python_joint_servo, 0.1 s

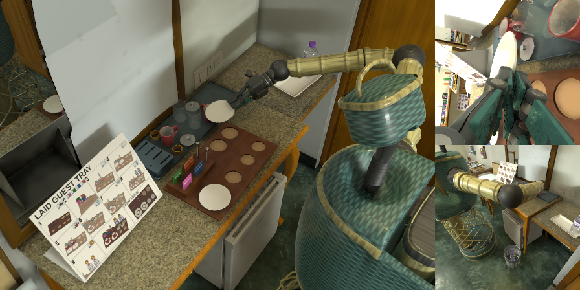R joints 102 74 63 107 -21 -35 8, 729 -302 912, 33 85 -40, -17 -37 -91, 4. Torso joints 568. Base. Camera -113 799 2178, 44 -52 -74, -76 -65 0
arm.servo_j([1.780, 1.297, 1.102, 1.869, -0.364, -0.614, 0.140])
arm.gripper.move(0.004)
torso.move(0.568)
base.move(0.000, 0.000, 0.000)

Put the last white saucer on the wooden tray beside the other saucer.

arm.servo_j([1.772, 1.297, 1.109, 1.933, -0.343, -0.671, 0.081])
arm.gripper.move(0.000)
